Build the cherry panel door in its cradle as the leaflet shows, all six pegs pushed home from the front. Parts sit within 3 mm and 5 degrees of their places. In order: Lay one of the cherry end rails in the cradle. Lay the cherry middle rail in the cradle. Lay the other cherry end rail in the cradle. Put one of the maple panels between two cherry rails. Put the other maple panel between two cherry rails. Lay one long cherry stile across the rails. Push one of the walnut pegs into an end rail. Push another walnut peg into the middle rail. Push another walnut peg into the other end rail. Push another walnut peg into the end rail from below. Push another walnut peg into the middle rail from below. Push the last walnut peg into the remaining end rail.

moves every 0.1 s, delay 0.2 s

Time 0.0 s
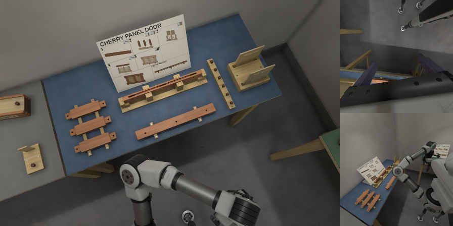C574 R547728231500600500425500434110e471710261

hold
R500498500
R500493500e500493500
R500487500e500486500
R500480500e500480500
R500475500e500477499
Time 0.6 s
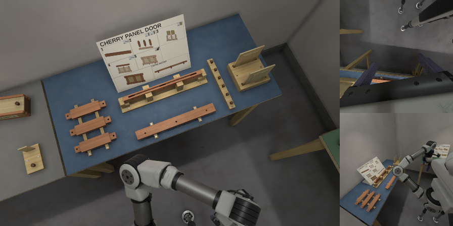C574 R547725231501600500425500434110e471707261

R500473500e501476499
R500476500e501477499
R500478500e500479500
R500479500e500479500
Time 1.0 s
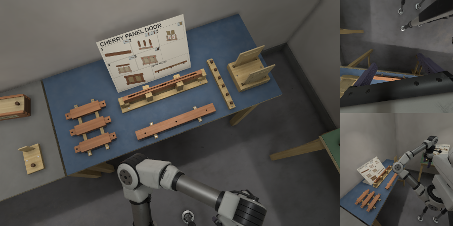C574 R547714231500600500425500434110e471698260

R500480500e500479500
R500480500e500479500
R500479500e500479500
R500478500e500479500
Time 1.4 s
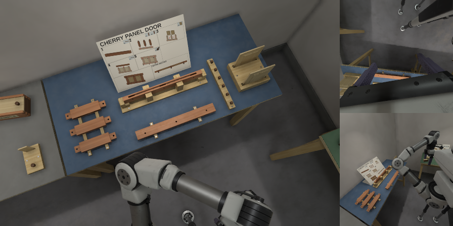C574 R547707231500600500425500434110e471691260

R500479500e500479500
R500480500e500479500
R500480500e500479500
R500479500e500479500
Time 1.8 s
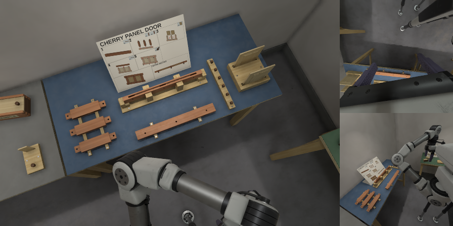C574 R547697231500600500425500434110e471680260

R500481500e500480501
R500486500e499482502
R500493500
hold
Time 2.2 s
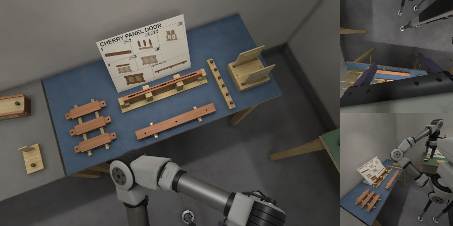C574 R547690231500600500425500434110e471674260

hold
hold
hold
hold
B501497494
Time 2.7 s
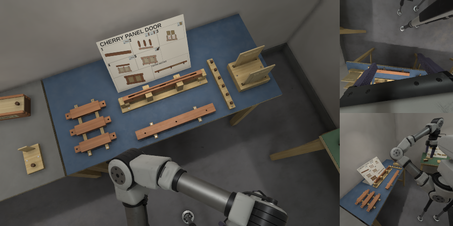C574 R547689231500600500425500434110e471671261

B504491482
B507483465
B509475449
B511470438
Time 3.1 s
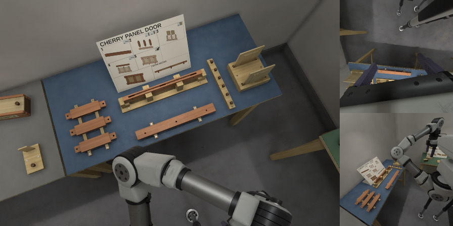C574 R553689233501600500422501437110e478671266

B512466431
B513466430
B512467433
B511472442
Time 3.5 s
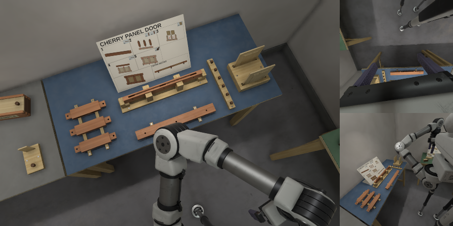C574 R574689237501600500413501451110e501671280

B508478454
B505486470
B502494487
hold
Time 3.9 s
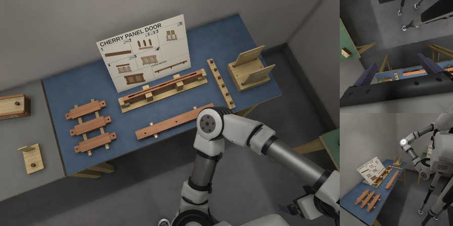C574 R595689239500600500406500465110e532671292

hold
hold
hold
hold
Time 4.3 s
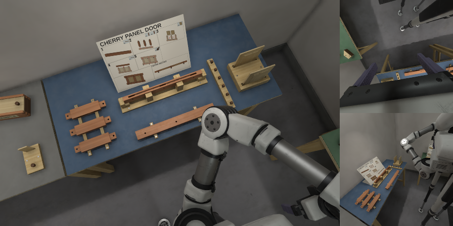C574 R595689238501600500406501466110e536671293

hold
hold
hold
R501501500
R502502500499499499500
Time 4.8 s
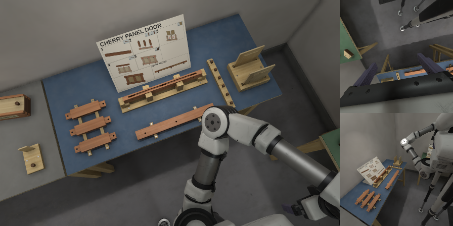C574 R596689238501600500406500466110e536671293

R503504500498498499500
R504505501497496499500
R506506501496496498500
R507508501495495497500e500512506
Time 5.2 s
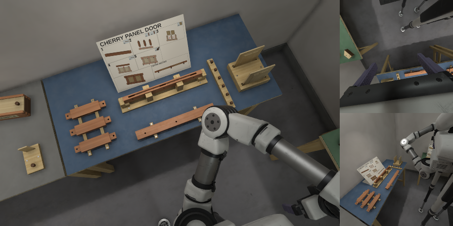C574 R596690238501600499406501465110e536672294

R508510500495494497500e501514507
R509511500494493497500e500514507
R511511500493492497500e499515508
R512513501492491496500e498519509
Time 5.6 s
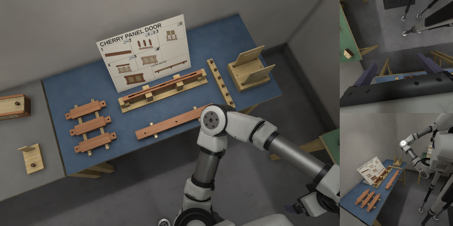C574 R600694239505600492410501457110e535677297

R513514500491490496500e497520509
R514515500489490496500e496522509
R515514499488489496500e496523509
R516515499488488495500e496528510
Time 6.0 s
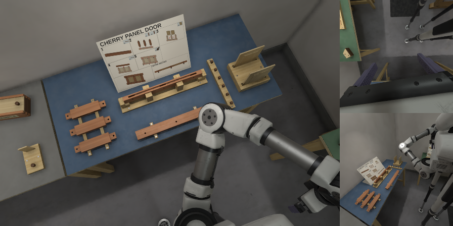C574 R604698239511598483415500447110e535683299

R517515498487487495500e496529509
R518516498486486495500e494531509
R518515498484486496500e496532507
R519515497483486496500e494535507
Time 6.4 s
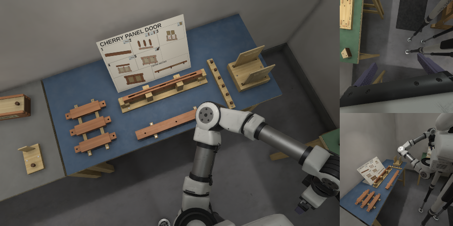C574 R611704238521593469425495434110e533694303

R519514496482485496500e493537506
R519512495481484496500e494538504
R519510495479484496500
R519509495478485496500e492544501
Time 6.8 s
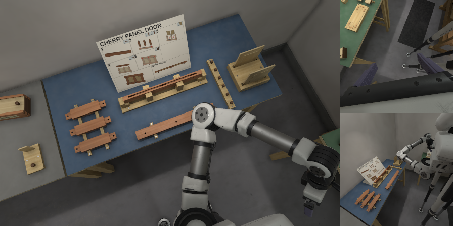C574 R618711237534582454439481423110e531708306

R518507495476485497500e491546499
R518505494475485497500e492545496
R517501494474485497500e491545494
R515499495472485497500e490546491
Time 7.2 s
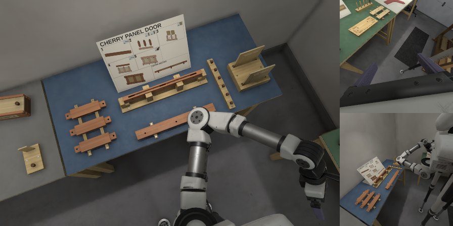C574 R627715235551560439458455421110e528729306

R514495496470486497500e490549488
R512492497469487497500e492550484
R510489499468488496500
R507486500466489496500
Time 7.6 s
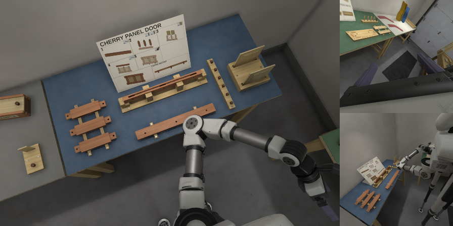C574 R633714233566531432470428438110e524748301

R504482503465490495500
R501479506464491494500
R497475509462493493500
R494467515461493489500
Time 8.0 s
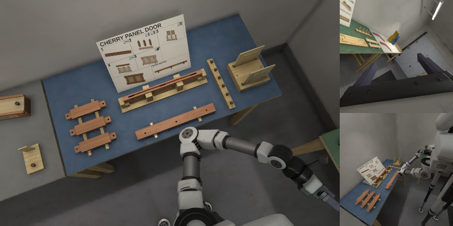C574 R636707234577494437472408474110e521767291

R491457526465491483500
R489449536474488476500e507522478
R486444543484484472500e511506493
R481442545490480469500e514496503
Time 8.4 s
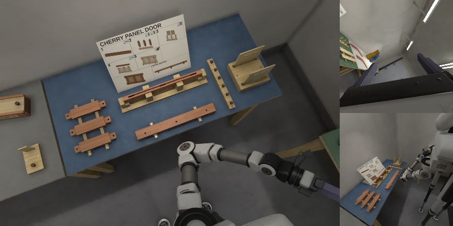C574 R634695240579457455459410514110e520780281

R474442543493478468500e516492507
R465444539494478467500e517489508
R458449537494477467500e519489508
R450455533494478465500e520489507
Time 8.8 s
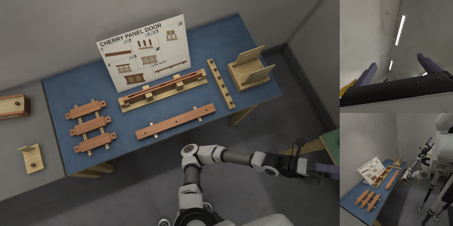C574 R626672257560422484423438514110e525780281

R444462529493479465500e521488507
R439470525492480464500e521487506
R436479521491481463500e522487506
R435489516491482463500e522486505
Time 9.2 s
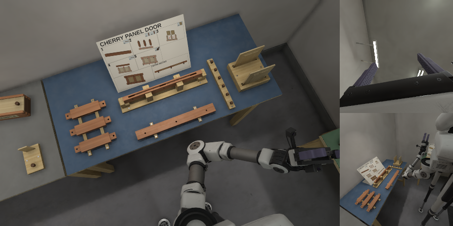C574 R603652272512401506402487488110e534774284

R435500512490484463500e522486504
R436509510489485462500e523486503
R436519509488485460500e522485503
R427529513486481458500e516487503
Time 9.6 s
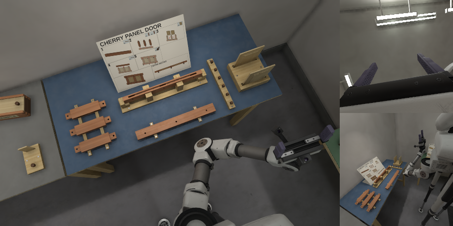C574 R579649278466407515410528467110e540770286

R407538518483472457500e501494504
R392540519481463460500e484502505
R388540511480459465500e471507505
R392540498480459468500e465510503
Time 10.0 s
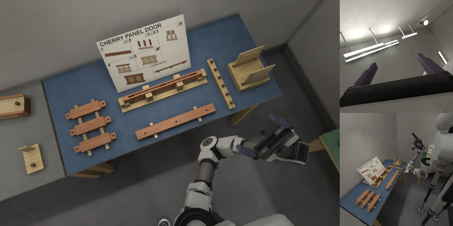C574 R549660284418444512450560438110e545767287

R400542485481460469500e464511500
R411542477483462469500e465510498
R421538477484467471500e469507498
R427530487485475473500e475502501
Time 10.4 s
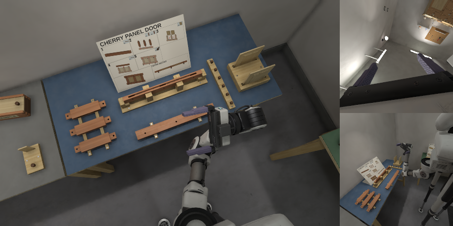C574 R505678284406485469521547414110e531771287

R428522501485484475500e482496505
R427520512486492476500e486492507
R426524515487497477500e489491507
R426530513489499476500e490490507
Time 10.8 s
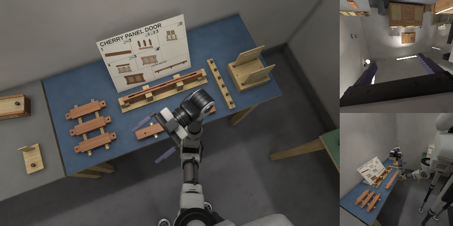C574 R471692279424509435565509425110e519772288

R427537509491500475500e490490507
R430544505493501475500e490491507
R434551502494503475500e491493506
R440556500496504475500e492493505
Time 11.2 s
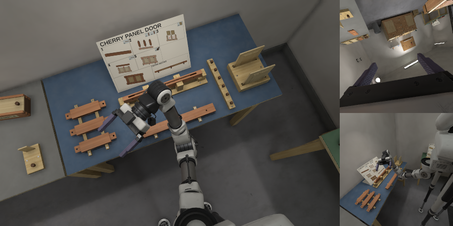C574 R442706283432524431565476428110e514769290

R447561498498504475500e492492504
R453565496500504476500e492493504
R459568496501504476500e493494504
R466570496502504476500e493494504
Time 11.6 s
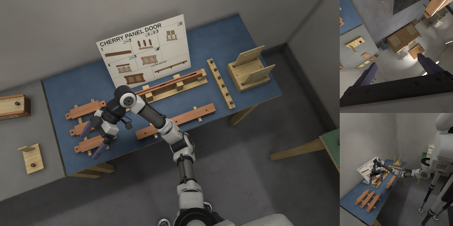C574 R419730282442542431551452428110e511767292

R474571496504504477500e494494503
R481569497506504479500e495494503
R487565499508504481500e496493504
R491558503510503484500e497490506
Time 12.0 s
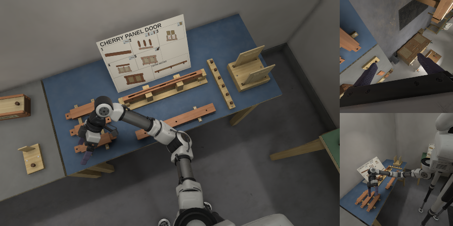C574 R407758280456561435531442425110e508765293

R494546508514501489500e499484509
R497531513517499494500e502478512
R498517515518498499500e504476513
R498507516516497501500e505475513
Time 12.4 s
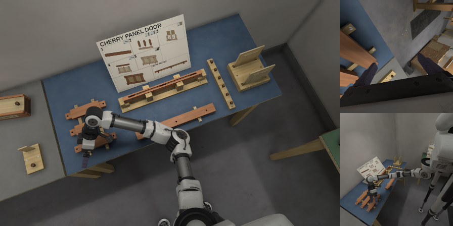C574 R404778281467576444518447417110e507761295

R498502516515496502500e505475512
R499500515514496502500e505477510
R500499514513496503500e505478509
R500498513512496502500e505481507
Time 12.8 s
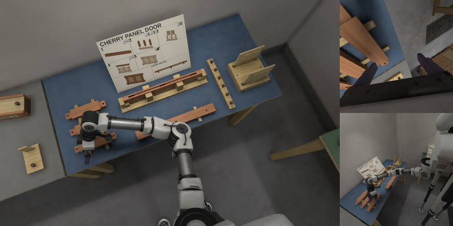C574 R403783288469588464522470407110e509749301

R501499513511496502500e504483506
R501499511509496501500e504484505
R501499510508496501500e504485505
R501499508507497501500e503487504
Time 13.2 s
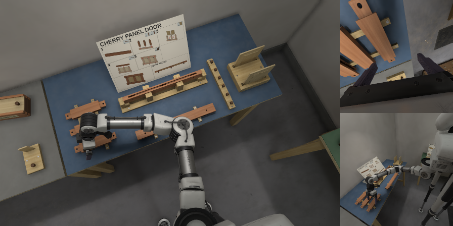C574 R403783293468592476528485405110e511743303

R501499507506497501500e503489503
R501499506505498501500e502491502
R501500505504498500500e502492502
R501500504503499500500e501493502
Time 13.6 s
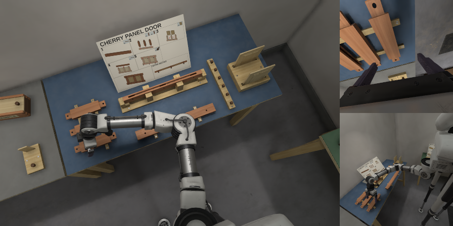C574 R404782297468593484533495406110e512738305

R500500503502499500500
R500500501
hold
hold
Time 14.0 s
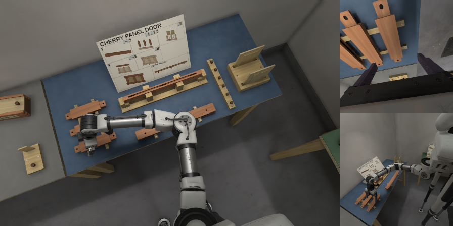C574 R404782298468594488535499406110e512735305

R500500500500500500466
hold
hold
hold
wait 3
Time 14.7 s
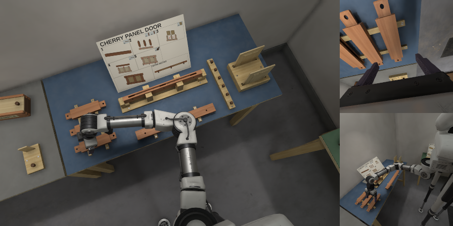C574 R404782298468594488535500406093e512735305

hold
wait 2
R500508500
R500517501501500500500
R499527502
